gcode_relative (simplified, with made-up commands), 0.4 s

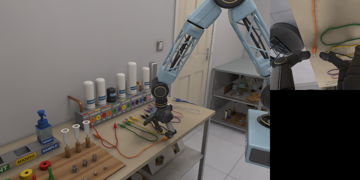R 546 71 844, -5 -21 -98, 88 -48 5, 26, tips 0 -26 157, 30 125 157, 0 24 160, -30 125 157. Base. Camera 244 987 1415, 43 -84 -33, -89 -46 0

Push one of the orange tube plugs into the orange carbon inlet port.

G91 G1 X-0.6 Y-3.7 Z-29.1 A0.0 B0.0 C0.5 S21.4
M100 (thumb) 0.0 3.9 0.0
M100 (middle) 0.0 -3.3 0.1
